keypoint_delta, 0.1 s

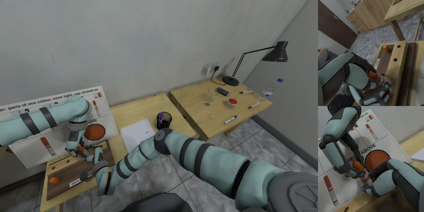R -318 548 180, -96 24 16, 16 0 99, 14, tips 13 26 104, 17 52 105, 3 53 104. L -317 506 179, -5 100 0, 7 0 100, 14, tips 13 -25 105, 18 -53 105, 3 -51 105. Base. Camera 616, 6 74 67, 100 -7 0

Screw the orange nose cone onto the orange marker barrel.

R500500500502501513498501486t501518493i500489496m500493497 L501500500492499504505500495t500500500i500498500m500497500
